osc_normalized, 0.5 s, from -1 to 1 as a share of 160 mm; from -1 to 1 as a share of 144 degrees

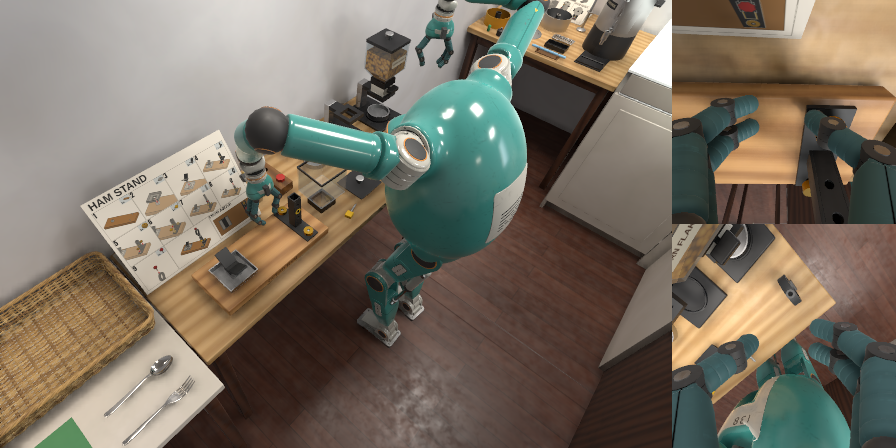R 278 -297 321, 1 1 -100, -63 -77 -2, 44, tips 0 -31 145, 12 30 147, -12 30 147. L 337 406 58, -18 -1 -98, 0 -100 1, 39, tips 0 27 145, 12 -30 147, -12 -30 147. Base. Camera -353 883 1059, 40 -47 -79, -73 -69 4

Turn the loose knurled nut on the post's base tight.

[0.000, 0.000, 0.000, 0.000, 0.000, 0.000, 0.31, 0.000, 0.000, 0.000, 0.000, 0.000, 0.000, 0.000, 0.000, 0.000, -0.018, -0.132, 0.001, 0.000, 0.000, 0.000, 0.22, 0.000, 0.025, 0.000, 0.000, 0.000, 0.000, 0.000, 0.000, 0.000, 0.000, 0.000, 0.000]
